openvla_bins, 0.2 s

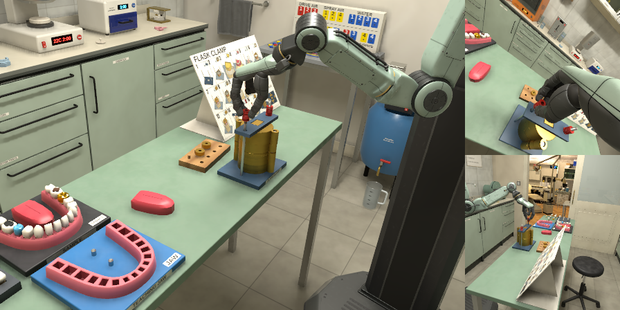R 38 -117 1101, -11 85 51, -83 -36 43, 9, tips 20 42 148, 31 69 150, 8 70 150, -13 51 67. Base. Camera 1489, 6 -88 -48

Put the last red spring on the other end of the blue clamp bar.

128 131 130 128 128 128 0 128 128 128 128 128 128 128 128 128 128 128 128 128 128 128
